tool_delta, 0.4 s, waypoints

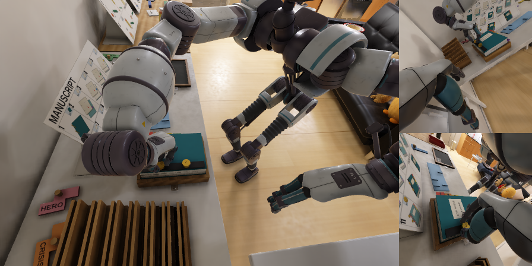R -81 514 293, -1 100 0, 55 1 83, 13, tips 20 41 152, 34 72 154, 9 76 154. L 298 458 174, 0 100 0, 99 0 12, 119, tips 22 14 152, 30 -130 154, 6 -130 154. Base. Camera 614, 6 77 64, 100 -8 0

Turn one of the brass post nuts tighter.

R500500500500501507487t510529489i497485494m499489495 L500500502500500500500 B500500500
